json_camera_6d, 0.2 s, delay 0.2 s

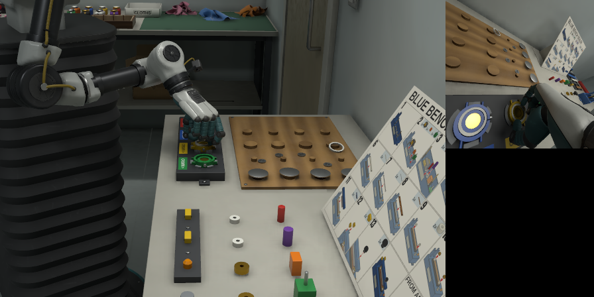R -49 -8 1360, -4 94 34, 82 22 -52, 19, tips 17 23 107, 17 70 108, 6 44 69, -10 42 61, -21 40 55. Base. Camera 551, 2 -92 -39
{"arm": {"position": [-0.049, -0.008, 1.360], "rotation": [0.564, -0.254, 0.786, 0.825, 0.223, -0.520], "gripper": 0.019, "thumb": [0.017, 0.023, 0.107], "index": [0.017, 0.070, 0.108], "middle": [0.006, 0.044, 0.069], "ring": [-0.010, 0.042, 0.061], "little": [-0.021, 0.040, 0.055]}, "base": [0.000, 0.000, 0.000]}

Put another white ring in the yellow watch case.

{"arm": {"position": [-0.050, -0.007, 1.359], "rotation": [0.555, -0.258, 0.791, 0.831, 0.220, -0.511], "gripper": 0.022, "thumb": [0.017, 0.020, 0.107], "index": [0.017, 0.072, 0.108], "middle": [0.006, 0.044, 0.069], "ring": [-0.010, 0.041, 0.061], "little": [-0.021, 0.040, 0.055]}, "base": [0.000, 0.000, 0.000]}
